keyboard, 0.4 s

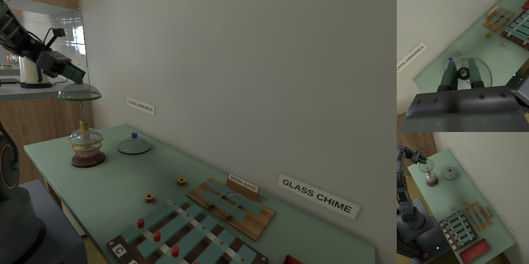R -410 104 713, 85 50 16, 18 1 -98, 25. Camera 439, 3 36 93, 100 -8 0

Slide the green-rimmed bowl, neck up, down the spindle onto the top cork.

> f22 x25
